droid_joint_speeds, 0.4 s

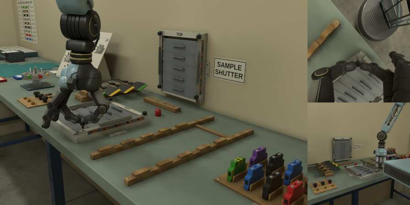R joints 32 26 42 143 -37 25 -102, 432 53 911, -5 4 -100, -82 57 6, 8, tips 0 -19 158, 30 95 176, 0 12 160, -30 95 176. Torso joints 522. Camera 214 -790 1225, 46 84 -29, 88 -48 0

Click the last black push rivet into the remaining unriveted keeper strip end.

[-0.06, 0.03, -0.07, 0.00, -0.06, -0.04, 0.05, 1.00, 0.000, 0.000, 0.000, 0.000, 0.000, 0.000, 0.000, 0.000, 0.000, 0.000, 0.000, 0.000, 0.000]
